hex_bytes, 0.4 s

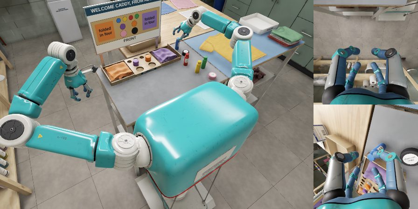R 163 636 1131, -45 82 35, -6 36 -93, 47, tips 0 -30 123, 31 0 123, 0 31 123, -30 0 124. L -320 589 532, 1 100 0, 97 -1 -24, 40, tips 0 27 123, 27 0 123, 0 -27 123, -27 0 123. Base. Camera 747, 2 78 63, 100 -2 0

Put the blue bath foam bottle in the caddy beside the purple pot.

8F68C19BB800800800BE68008478007C48008008007C180084C800801800800800800800800AE6800800800800800800800800800800800800800800800
